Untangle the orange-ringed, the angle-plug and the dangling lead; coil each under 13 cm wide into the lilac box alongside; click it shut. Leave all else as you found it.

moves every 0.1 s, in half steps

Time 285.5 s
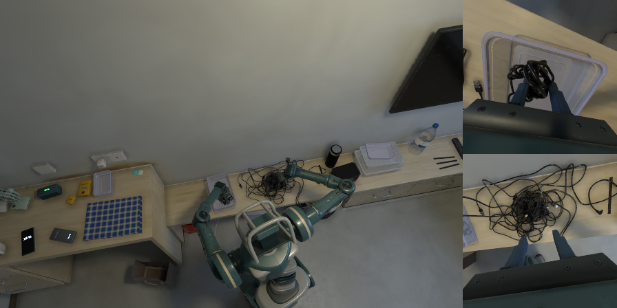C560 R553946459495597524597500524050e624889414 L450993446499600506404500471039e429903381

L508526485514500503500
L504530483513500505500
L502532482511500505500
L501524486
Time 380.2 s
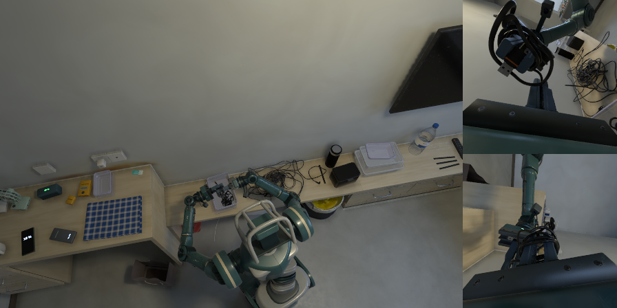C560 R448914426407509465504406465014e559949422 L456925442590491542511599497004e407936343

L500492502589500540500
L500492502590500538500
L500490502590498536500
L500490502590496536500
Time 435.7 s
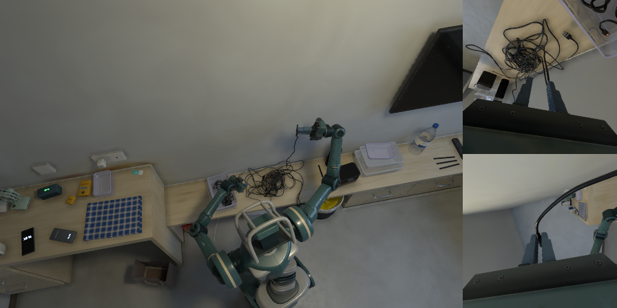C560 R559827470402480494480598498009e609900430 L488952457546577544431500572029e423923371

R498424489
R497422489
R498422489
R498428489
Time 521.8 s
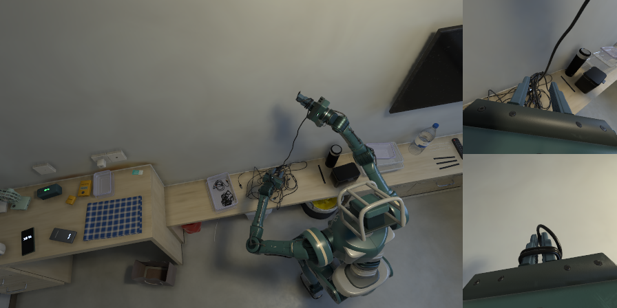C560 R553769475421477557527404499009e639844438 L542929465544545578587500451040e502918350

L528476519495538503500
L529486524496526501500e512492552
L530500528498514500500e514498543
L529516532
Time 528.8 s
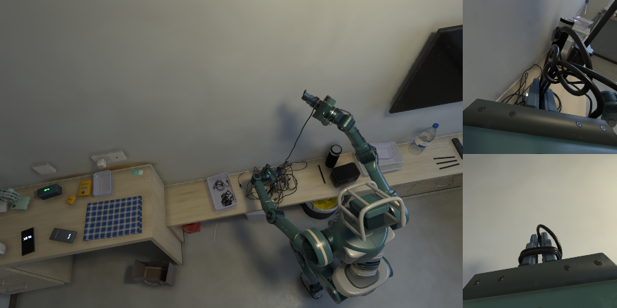C560 R560768475421476556528404498009e642845441 L550965483579539547552499414005e531923389

R513496499502500500500 L500504498
R512498501 L500506498
R514498503 L500506500500498500500
R512496501500500500500
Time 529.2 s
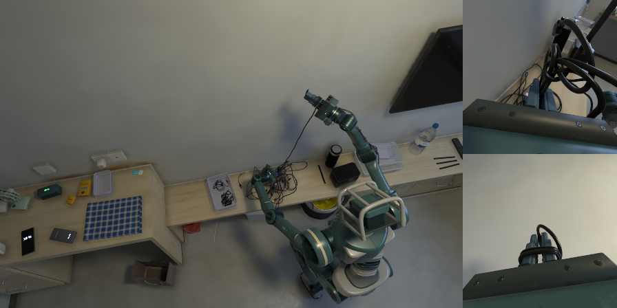C560 R563767476421475556529404497009e644846442 L550966483578539548553499415005e530924388

R512496501 L498504500500498500500
R512496501500500500500 L499506498500498500500
R512496501 L500506498
R513496499501500502500 L500506498500498500500
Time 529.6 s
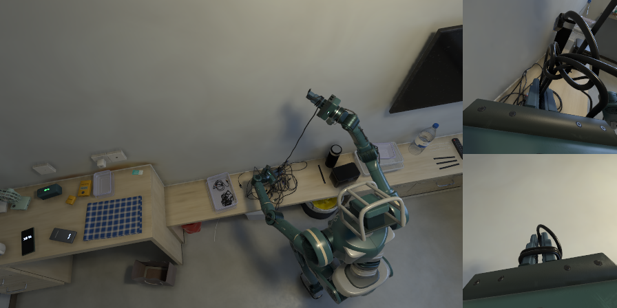C560 R565767476421474556529404497009e645847443 L550966483578539549554499416005e529925387

R512496501 L500506500
R512496503 L498506500500498500500
R512496501 L500504500500498500500
R513496499 L500506498
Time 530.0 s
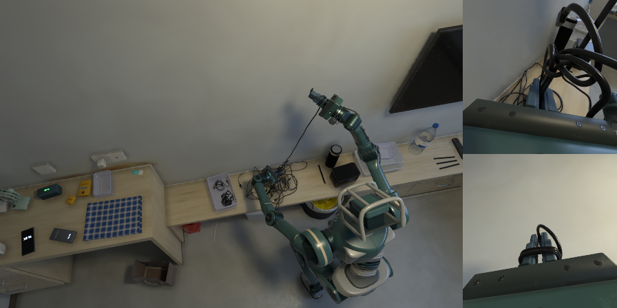C560 R567766476422473556531405497009e647847444 L550967483577539550554499416005e529925387

R513496499500500500500 L500506498500498502500
R512496501 L500506498
R512496501502500500500 L500506500500498500500
R512496501 L500508500
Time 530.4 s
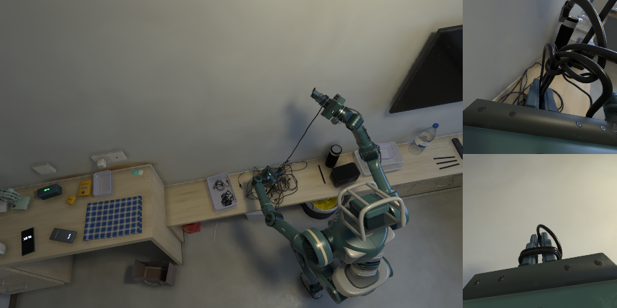C560 R570766476422471556532405496009e648848445 L550968483577539551555500417005e529926386

R512496501 L500508498500498500500
R512496501 L500508498
R512496501 L499510498498496501500
R512496501500502500500
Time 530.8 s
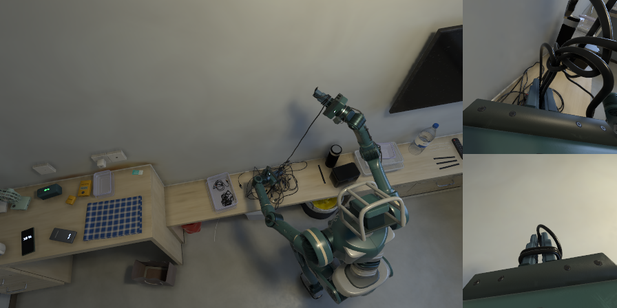C560 R572765477422471556532405496009e649848446 L550969483576540552557499418005e529927385

R512496501 L499508498
R512496501500500500500 L499508498500498500500
R514496501
R513496499502500500500 L499508498500498500500
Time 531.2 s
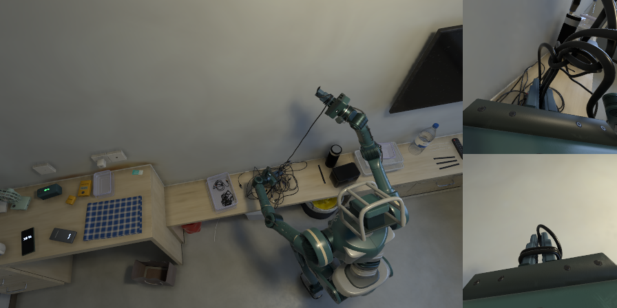C560 R574765477423470556533406495009e651849447 L550969483575540552557500418005e529927384

R513496499 L499508498
R512496501 L499510498
R514494501 L499510498500498500500
R512494501
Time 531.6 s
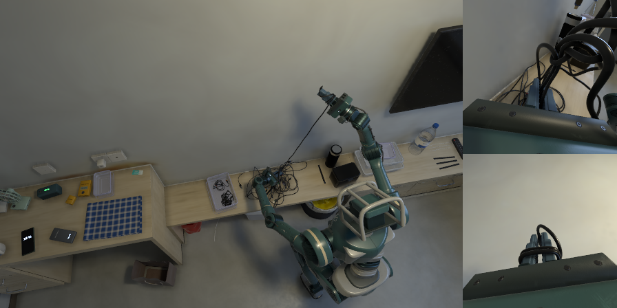C560 R577765477423469556534406494009e652850448 L550970483575539553558500418005e529928384

R512494501 L499510498498496500500
R512496501502500500500 L499510498
R512496501
R512496501 L499510498500498502500
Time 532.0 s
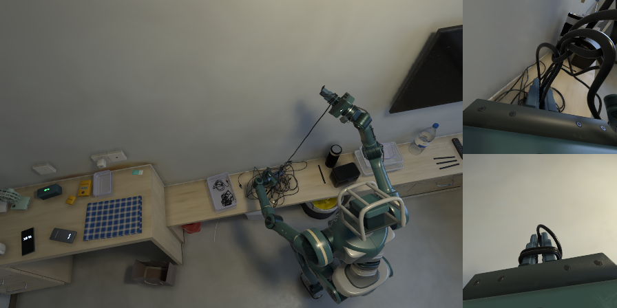C560 R580764477423467555535407493009e653850448 L550971483574539554559499419005e529929383

R514494501 L499510498
R514494501 L499512498
R512496501500500498500 L499512498498498500500
R513496499 L499512498
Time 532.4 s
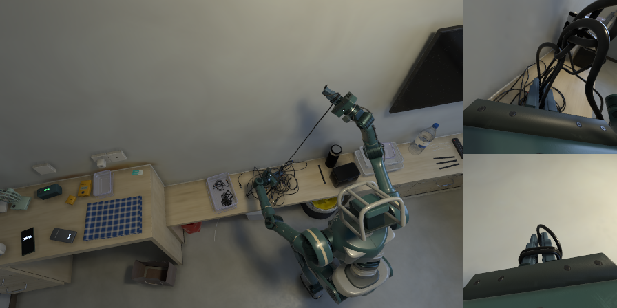C560 R582764478424467555535407493009e655850449 L550971482574540554559500420005e529929383

R513496499500500500500
R512494501 L499512496500496502500
R512494501
R514494501500500498500 L497512495
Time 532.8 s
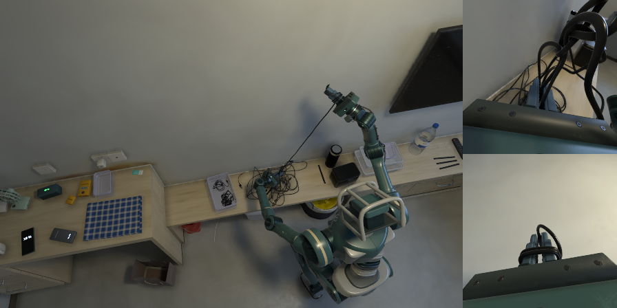C560 R584763478424466555536407493009e656851450 L550972482573540556561500421005e528930381

R515494499 L497512497498498500500
R494498499 L498500500500500500500
hold
hold
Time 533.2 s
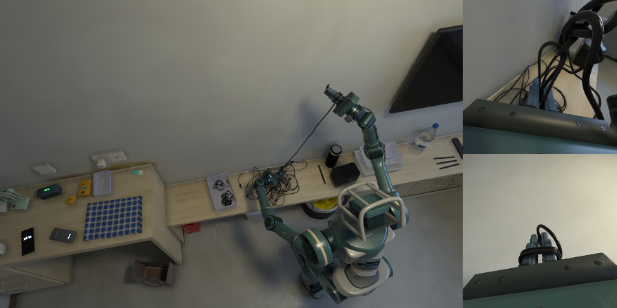C560 R584763478424466555536407493009e656851450 L550972482573540556561501420005e528930381

L500504500
hold
hold
R502498500 L498504500498498500500
R506496501
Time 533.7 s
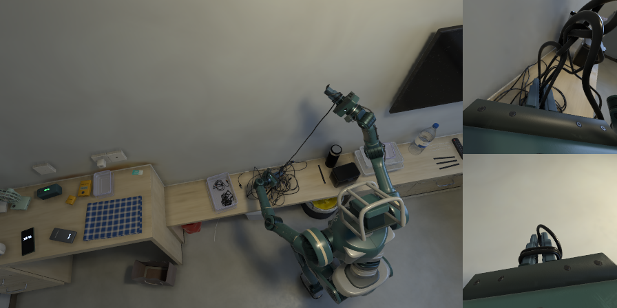C560 R584763478424466555536407493009e656851450 L550972482573540556561500421005e528930381

R510494500
R513492499
R513492499 L499504498
R513492499
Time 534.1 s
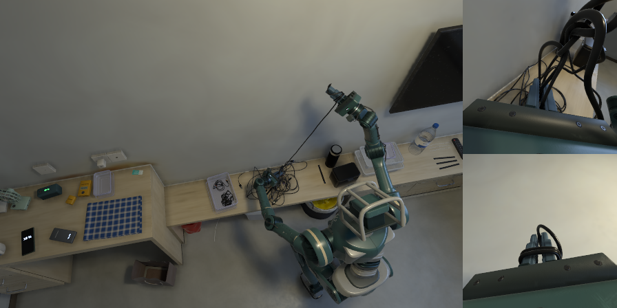C560 R586763478424466555536407493009e657851450 L550971483573540556561500421005e528930381

R513492499500500498500
R513490499502500500500
R513490499
R515490499
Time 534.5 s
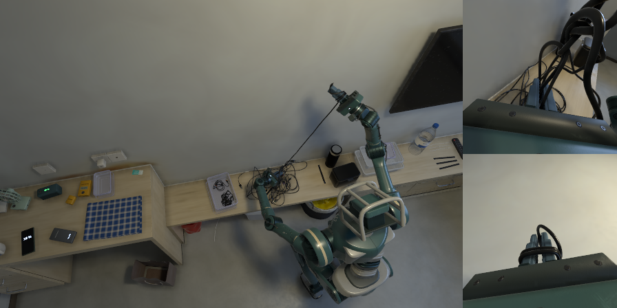C560 R588762478424465555537408492009e658851450 L550971483573540556561500421005e528930381

R515490497
R515490497
R513488499
R515488497500500498500
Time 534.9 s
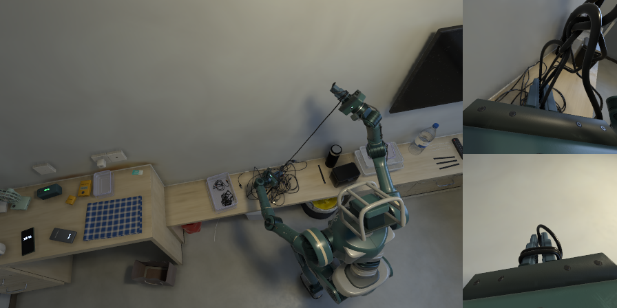C560 R591761478424464555538408492009e659851450 L550971483573540556561500421005e528930381

R515488497
R515490499
R513490499500502498500
R515490497
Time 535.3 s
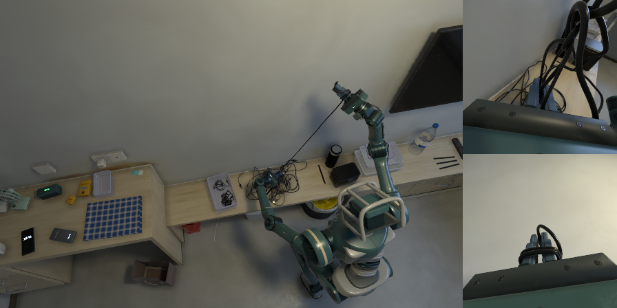C560 R593760479425464555538408492009e660850450 L550971483573540556561500421005e528930381

R515488497500500498500
R515488499
R515490499502500499500
R515490497
